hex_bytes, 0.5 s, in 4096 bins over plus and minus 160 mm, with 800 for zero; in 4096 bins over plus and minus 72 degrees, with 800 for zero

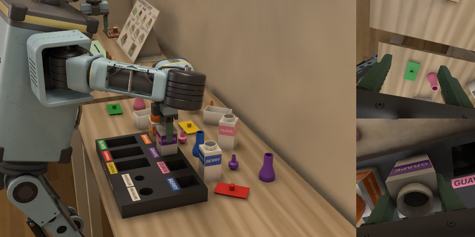R -43 724 1399, 1 100 -1, 32 -1 -95, 56. L -347 537 1981, 0 100 0, 95 0 32, 71. Base. Camera 829, 0 43 90, 100 1 0

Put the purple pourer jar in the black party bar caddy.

8037FD8B78008008005B88008008008008008005B8800800800
